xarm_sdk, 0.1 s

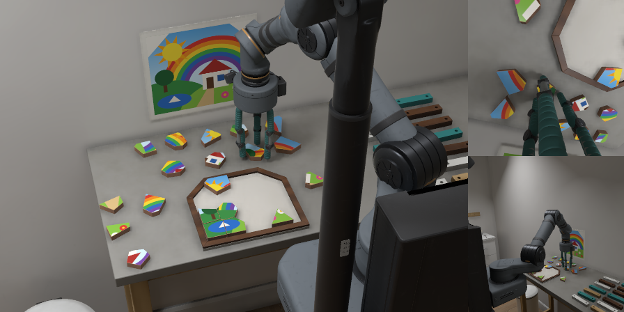R 601 91 805, 0 0 -100, -92 39 0, 52. Base. Camera -728 488 1947, 74 -19 -64, -27 -96 -2
arm.set_servo_cartesian([601.1, 90.9, 804.6, 180.0, 0.0, -113.0])
arm.set_gripper_position(347)
base.move(0.0, 0.0, 0.0)

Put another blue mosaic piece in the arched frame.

arm.set_servo_cartesian([601.1, 90.9, 804.6, 180.0, 0.1, -112.9])
arm.set_gripper_position(82)
base.move(-0.2, 0.0, 0.0)
